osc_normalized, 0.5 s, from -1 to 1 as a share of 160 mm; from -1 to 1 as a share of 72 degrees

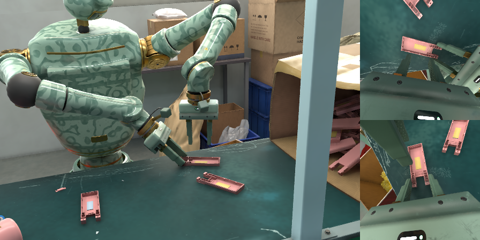R 476 226 18, 30 63 -71, 91 -42 1, 43. L 489 283 73, -1 -1 -100, -41 -91 1, 45. Camera 1409 -29 481, -91 25 -33, 28 96 -5

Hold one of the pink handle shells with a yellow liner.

[-0.003, 0.003, -0.018, 0.000, 0.000, 0.000, 0.40, 0.020, -0.027, -0.268, 0.001, -0.002, -0.010, 0.18]
